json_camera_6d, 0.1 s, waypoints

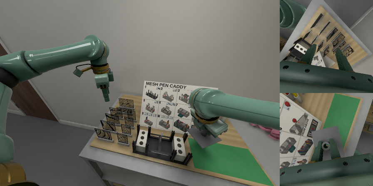R 290 160 404, 45 65 62, 31 53 -79, 19. L -162 11 460, 0 83 55, -28 -53 80, 56. Base. Camera 546, 0 -83 -56
{"right": {"position": [0.290, 0.160, 0.404], "rotation": [0.837, -0.546, -0.034, 0.313, 0.530, -0.788], "gripper": 0.019}, "left": {"position": [-0.162, 0.011, 0.460], "rotation": [-0.961, 0.152, -0.230, -0.276, -0.530, 0.802], "gripper": 0.056}, "base": [0.000, 0.000, 0.000]}

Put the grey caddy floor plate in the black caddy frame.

{"right": {"position": [0.195, 0.143, 0.382], "rotation": [0.883, -0.401, -0.243, 0.026, 0.560, -0.828], "gripper": 0.000}, "left": {"position": [-0.163, 0.010, 0.461], "rotation": [-0.962, 0.154, -0.225, -0.273, -0.537, 0.798], "gripper": 0.056}, "base": [0.000, 0.000, 0.000]}
